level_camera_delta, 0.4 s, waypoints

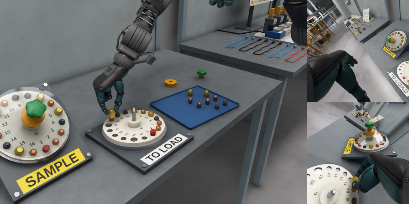R -125 414 736, 0 100 1, -83 1 -56, 7, tips 16 30 124, 16 60 126, 7 45 62, -10 44 55. L 156 71 589, 0 100 0, 68 0 74, 96, tips 15 12 123, 21 -106 124, 4 -106 125, -13 -107 122. Base. Camera 507, 1 47 88, 100 -1 0

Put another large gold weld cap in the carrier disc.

R492522492500496501493t501511497i502489497m500500500r500500500 L500500500 B500500500
